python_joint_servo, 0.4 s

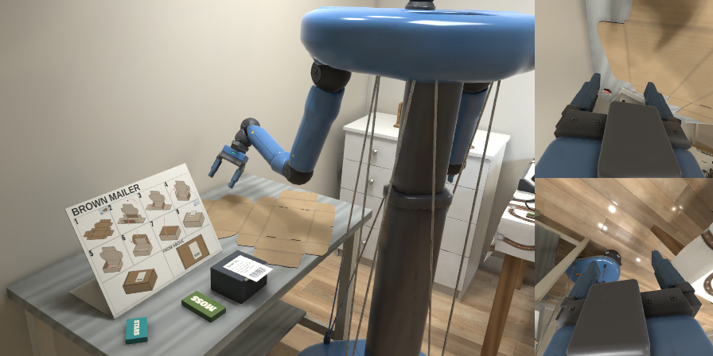R joints 24 19 84 0 -103 -24, 511 -404 847, 0 0 -100, 0 -100 0, 94. L joints 26 14 94 -39 -109 -69, 404 517 911, -32 50 -80, -55 -79 -27, 80. Torso joints 703. Base. Camera -1252 572 1590, 92 -13 -38, -12 -99 3
right.servo_j([0.412, 0.330, 1.464, 0.001, -1.794, -0.412])
right.gripper.move(0.094)
left.servo_j([0.447, 0.248, 1.647, -0.675, -1.898, -1.198])
left.gripper.move(0.080)
torso.move(0.703)
base.move(0.000, 0.000, 0.000)

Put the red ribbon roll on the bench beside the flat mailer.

right.servo_j([0.412, 0.330, 1.465, 0.000, -1.795, -0.412])
left.servo_j([0.670, 0.265, 1.515, -0.840, -1.763, -1.542])
